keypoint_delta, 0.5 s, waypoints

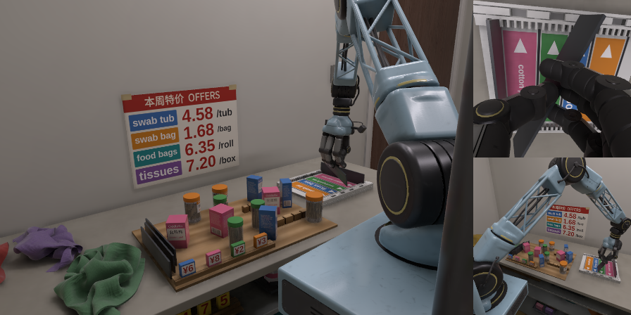R 357 391 1243, -7 100 -4, -81 -8 -58, 1, tips 0 -5 173, 30 -5 173, 0 19 178, -30 4 176. Camera 499, -1 28 96, 100 4 0

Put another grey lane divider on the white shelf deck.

R509515545481497464495493463t500514492i500500500m500485495r500491496
